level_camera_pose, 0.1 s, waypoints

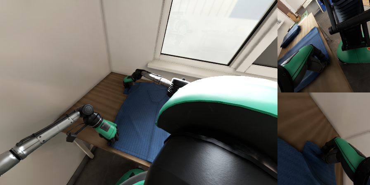R -61 530 664, 3 98 21, -95 -4 30, 0, tips 17 44 122, 22 58 126, 4 56 125, -13 51 122, -28 53 110. L -119 536 201, -1 100 -1, -96 0 29, 0, tips 15 -43 122, 19 -59 125, 4 -57 125, -13 -53 122, -27 -54 109. Base. Head -48 38. Camera 1336, 5 66 75, 100 -7 0
R485632416503598521405496530000t500500500i500500500m500500500r500500500l500500500 L470634300499600499404500529000t500500500i500500500m500500500r500500500l500500500 B500500500 E500500

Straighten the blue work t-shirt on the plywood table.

R487626415503598522405497530000t501521488i498482493m500493497r500501500l500501500 L471631300500600499404500529000t503477489i500517493m501507497l500499500
